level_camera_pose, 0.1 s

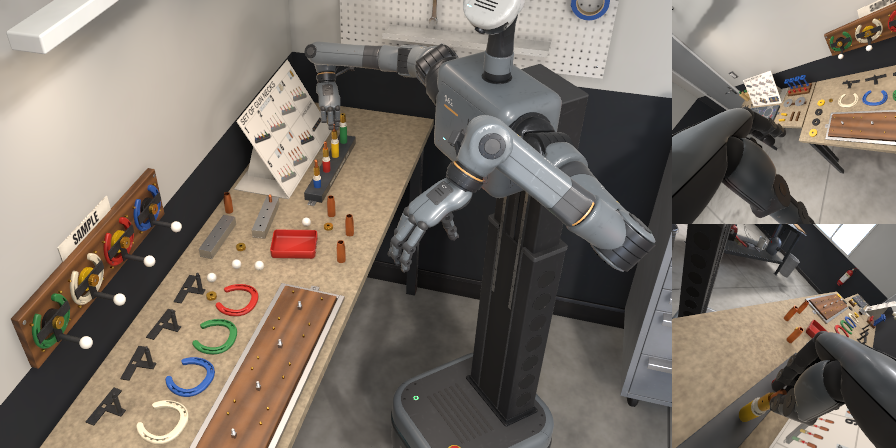R -48 1304 2149, 1 100 0, 5 0 -100, 4, tips 17 35 124, 24 56 126, 6 55 125, -13 40 66. L 131 887 1044, 0 100 0, 90 0 44, 96, tips 17 13 122, 29 -106 123, 6 -107 125, -18 -107 121. Base. Camera 2318, -2 63 78, 100 3 0
R488826787501600500505500400004t500500500i500500500m500500500r500500500 L533722511500600500590500544096t500500500i500500500m500500500r500500500 B500500500

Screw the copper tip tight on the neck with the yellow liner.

R488825787501600500521500402000t501512496i500494497m500497497
